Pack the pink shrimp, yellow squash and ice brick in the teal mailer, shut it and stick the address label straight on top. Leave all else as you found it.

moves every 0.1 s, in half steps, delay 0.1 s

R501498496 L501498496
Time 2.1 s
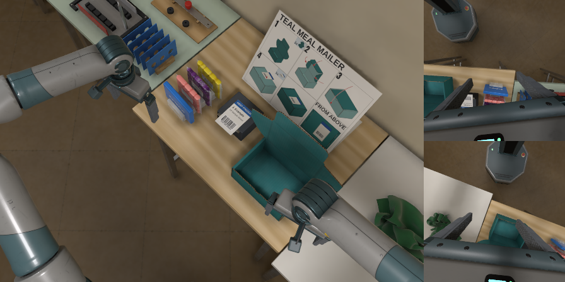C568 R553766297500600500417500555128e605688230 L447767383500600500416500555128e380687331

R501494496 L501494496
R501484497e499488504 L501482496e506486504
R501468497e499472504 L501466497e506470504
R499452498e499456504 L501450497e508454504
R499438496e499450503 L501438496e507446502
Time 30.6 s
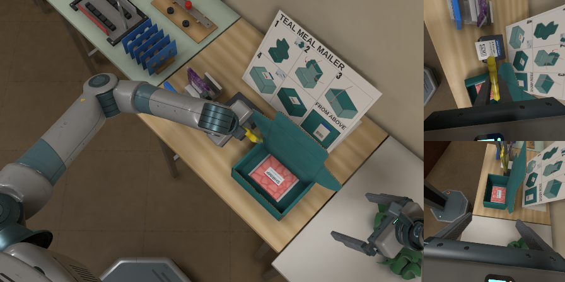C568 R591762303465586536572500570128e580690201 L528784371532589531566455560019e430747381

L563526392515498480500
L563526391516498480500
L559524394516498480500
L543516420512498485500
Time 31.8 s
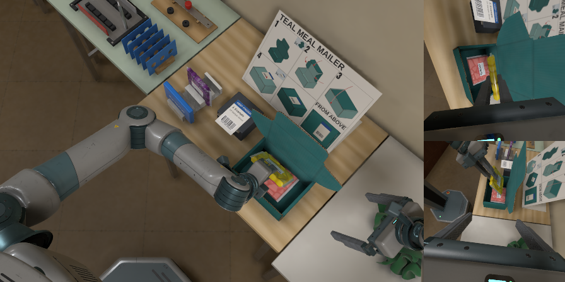C568 R591762303465586536572500570128e580690201 L546792342546577544555436554019e449758364

hold
hold
hold
hold
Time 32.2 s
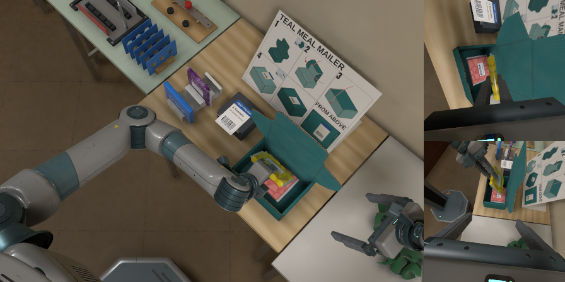C568 R591762303465586536572500570128e580690201 L546791342546577545555436553019e449758364

L509532508508500491500
L518568515514500485500
L522596520519500481500
L520596521519500481500
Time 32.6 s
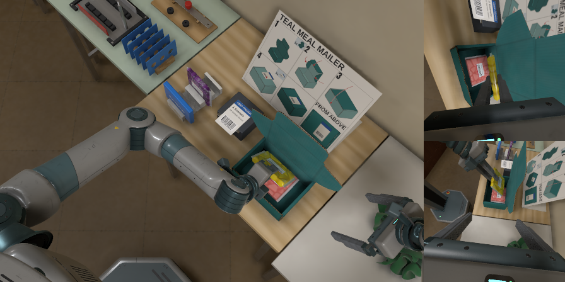C568 R591762303465586536572500570128e580690201 L547796343549573547553432551019e448761363

L514584516514500485500
L508568510504500494513e491526486
L499542503492500507500
L490522495481500519508
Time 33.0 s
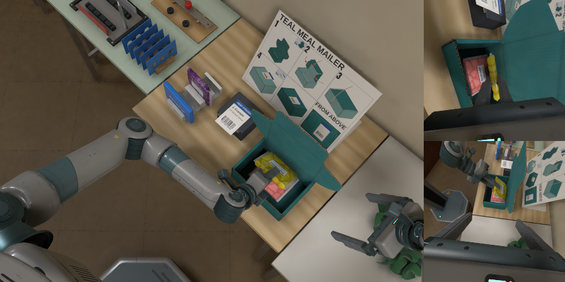C568 R591762303465586536572500570128e580690201 L551812347555565553546424545027e444769360

L485510488473500528500
L482510485470500531504
L482510483468500532500
L482510485470500531503
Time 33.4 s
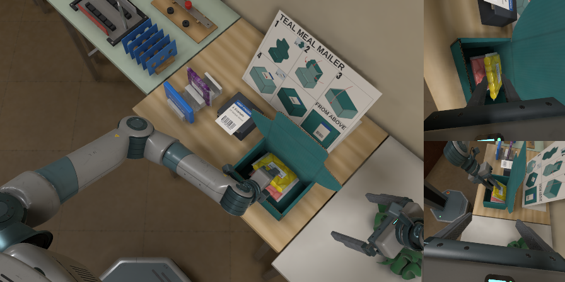C568 R591762303465586536572500570128e580690201 L549816345545578544556437555039e446767360

L483508487470500531500
L486508490472500528500
L489504493480500522500
hold
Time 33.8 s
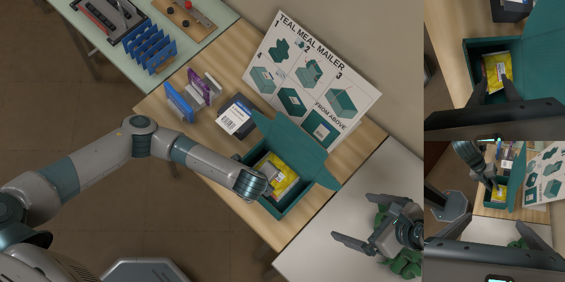C568 R591762303465586536572500570128e580690201 L547818343529592528565460564042e450764359

hold
hold
hold
hold
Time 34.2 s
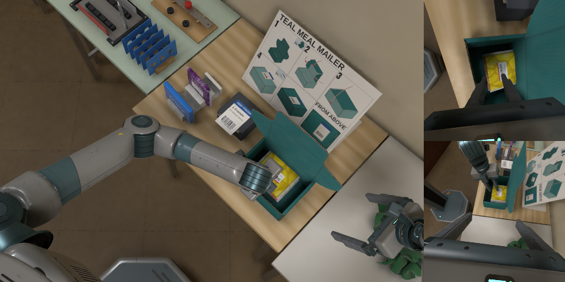C568 R591762303465586536572500570128e580690201 L546818342524594524567466566042e452763359

L496498501
hold
L496498501
L496498501
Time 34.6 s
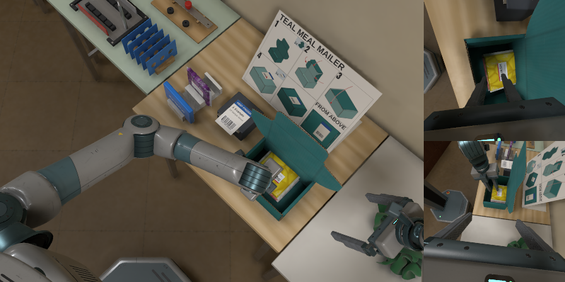C568 R591762303465586536572500570128e580690201 L546818342524594524567466566042e452763359

hold
hold
hold
L493454498492500507500
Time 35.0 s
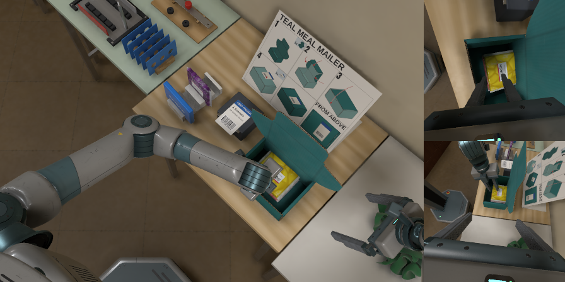C568 R591762303465586536572500570128e580690201 L546818343524594524567466566042e451763359

L487414500484500516500
L467400522483500518500
L444424546484502516500
L421456573487502513500
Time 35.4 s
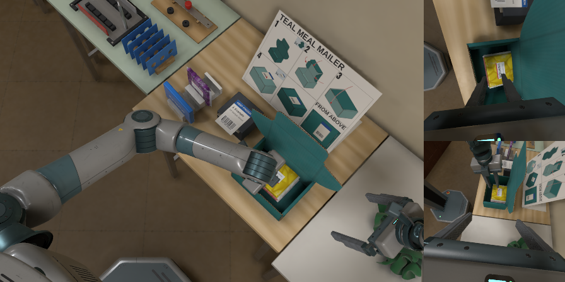C568 R591762303465586536572500570128e580690201 L545807343518597518569475568042e454757361

L409476587491504509500
L405490593494504506500
L405496593496502506500
L406496592496502506500
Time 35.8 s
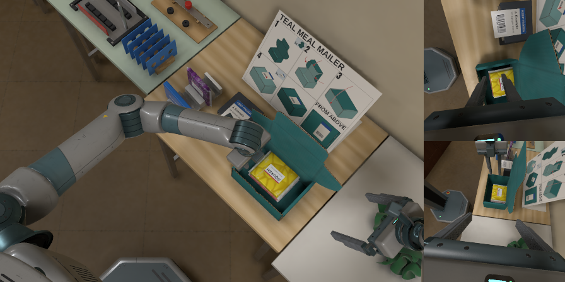C568 R591762303465586536572500570128e580690201 L530802357512599511572483567042e442754372

L406496592494502508500
L405494595494504506500
L405496595494504506497
L403496596496504506500e415478537
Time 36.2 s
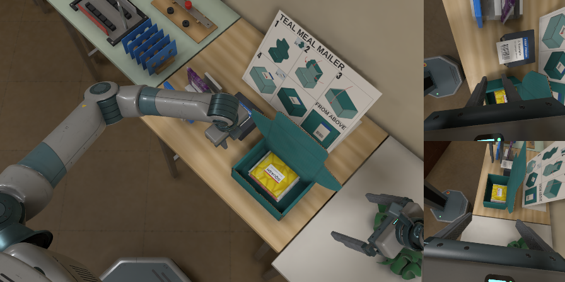C568 R591762303465586536572500570128e580690201 L514801373509599508574488567042e425752380

L405496595496502506500e420474533
L405494595496502506500
L405494595496502506500
L405494593496504506500
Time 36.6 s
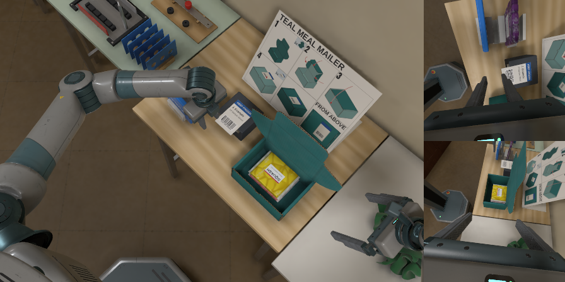C568 R591762303465586536572500570128e580690201 L497801390506600505575493566042e409748386

L407496594496504508500
L406496592496502508500
L412494589496502506500
L436494561
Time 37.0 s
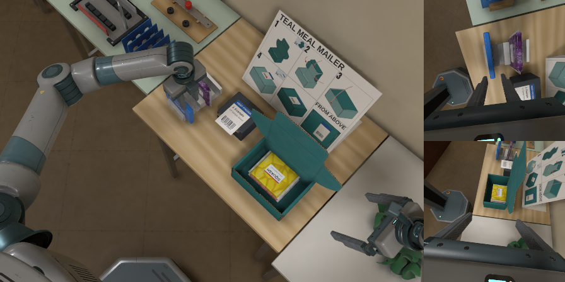C568 R591762303465586536572500570128e580690201 L481800407502600502577498564039e397744389

hold
hold
L497498499501500502500
hold
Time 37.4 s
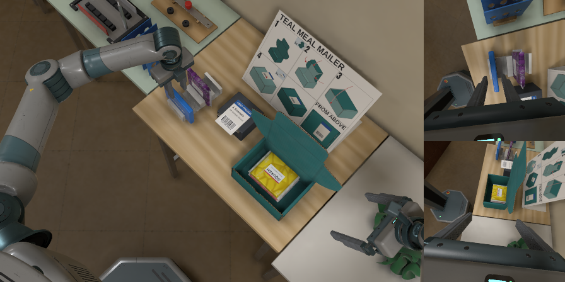C568 R590762303465586536572500570128e580690201 L473800414501600500577499564039e391742390

hold
L495528504
L492558509500502500500
L490578508
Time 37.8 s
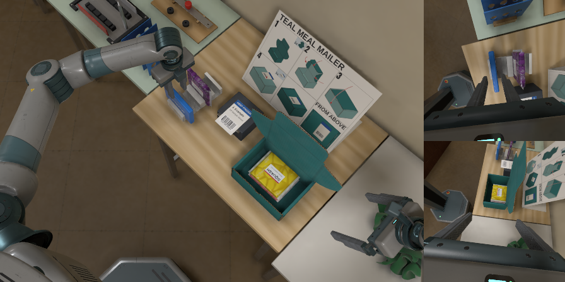C568 R591762303465586536572500570128e580690201 L473801415500600500577500564039e392743390

L493576504
L496556501
L499536498
L499514498
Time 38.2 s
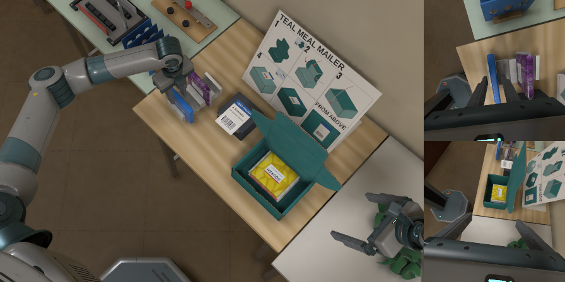C568 R591762303465586536572500570128e580690201 L472814416500600499578501563039e391748388

hold
hold
L497498499500500500461
hold
